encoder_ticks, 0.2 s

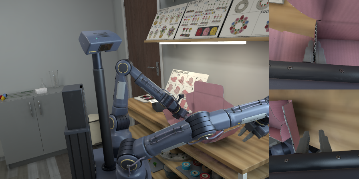R joints 20 54 38 34 -16 108 -13, 586 -246 81, -18 54 -82, 25 -78 -57, 21. L joints -59 23 -41 121 -74 29 97, 492 153 34, 67 20 -71, 29 -96 0, 3. Torso joints 318. Base. Camera -62 -1096 579, 18 96 -24, 98 -20 -8
2272,2660,2477,2437,1869,3273,1906,21,1378,2310,1587,3423,1203,2381,3153,3,318,0,0,2048

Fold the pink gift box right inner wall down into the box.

2283,2659,2484,2476,1882,3247,1910,43,1381,2328,1580,3424,1181,2363,3179,4,317,0,0,2048
